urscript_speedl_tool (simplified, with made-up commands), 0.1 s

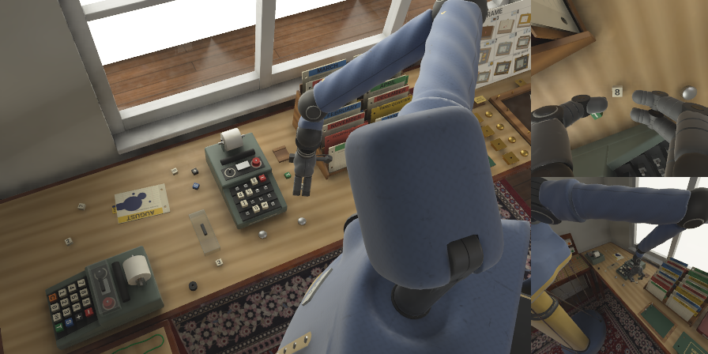R 165 1318 832, 0 100 0, -8 0 -100, 35, tips 0 -29 158, 15 28 160, -15 28 160. Base. Camera 1357, 3 84 54, 100 -3 0

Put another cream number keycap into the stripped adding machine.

speedl(in_tool([0.000, 0.000, 0.000, 0.00, 0.00, 0.00]), a=5)
rq_move(197)
set_thumb([0.000, 0.000, 0.000])
set_index([0.000, 0.000, 0.000])
set_middle([0.000, 0.000, 0.000])
set_base([0.000, 0.000, 0.00])
